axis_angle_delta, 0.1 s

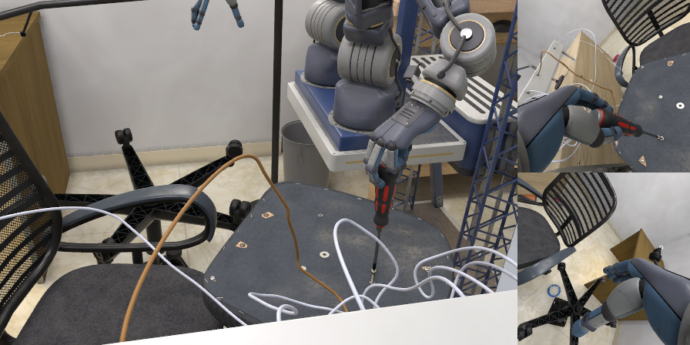R 521 7 951, 0 0 -100, 100 0 0, 81, tips 13 -10 103, 18 89 104, 3 90 105, -11 90 102. L 338 581 873, 4 3 -100, -94 -35 -4, 21, tips 13 -20 104, 19 -53 105, 5 -55 105, -8 -36 47. Camera 650 1224 1289, -16 -84 -51, -98 18 1

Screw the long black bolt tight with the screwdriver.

right position: 0.0 0.0 0.0; rotation: -0.14 -0.83 0.55 0.1
left position: -0.1 -0.1 -0.1; rotation: 0.00 0.00 -1.00 29.5; gripper: 0.7; thumb: 0.1 -2.2 -0.7; index: -0.1 0.7 -0.2; middle: -0.1 1.4 -0.7; ring: 0.0 0.0 0.0
